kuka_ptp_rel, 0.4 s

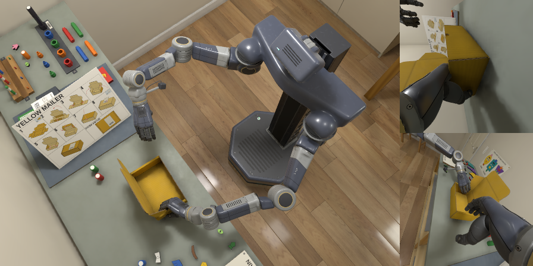R joints 42 98 -65 53 115 -85 -46, 604 -218 1070, 6 12 -99, 44 89 14, 70, tips 15 4 125, 21 89 126, 4 89 125, -13 90 122, -27 91 108. L joints 20 77 -70 40 112 -47 -112, 760 81 911, 74 -14 -66, 11 99 -9, 6, tips 16 -36 124, 21 -57 125, 4 -58 125, -13 -57 122, -28 -58 109. Torso joints 481. Base. Camera 680 344 2372, -16 -30 -94, -80 59 -5

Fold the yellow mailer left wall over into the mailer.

R: PTP_REL {A1 0.63, A2 0.07, A3 0.16, A4 0.88, A5 -0.19, A6 0.53, A7 1.12}
R: GRIP(70.3)
R: SET_little({little_x -1.0, little_y 1.1, little_z -0.1})
L: PTP_REL {A1 -2.34, A2 0.81, A3 1.54, A4 -4.64, A5 0.83, A6 -1.35, A7 -2.53}
L: GRIP(9.2)
L: SET_thumb({thumb_x -0.2, thumb_y 7.6, thumb_z 1.6})
L: SET_index({index_x 0.1, index_y -3.2, index_z 1.1})
L: SET_middle({middle_x -0.1, middle_y -2.1, middle_z 0.5})
L: SET_ring({ring_x 0.6, ring_y -2.7, ring_z 1.2})
L: SET_little({little_x 0.2, little_y -0.2, little_z 0.4})
